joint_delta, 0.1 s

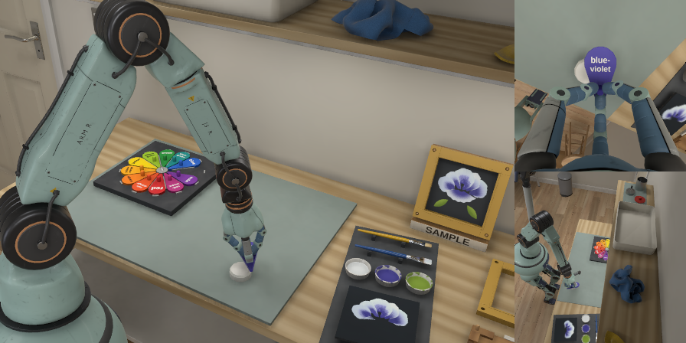R joints 31 22 128 22 15 31, 343 -212 87, 15 -6 -99, 13 -99 8, 8, tips 0 -12 145, 10 6 145, -10 6 145. Torso joints 282. Base. Camera -472 -698 912, 73 42 -54, 50 -86 1

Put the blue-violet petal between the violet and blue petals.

R452486500444496398492t500506497i492496496m507496496 B500500500
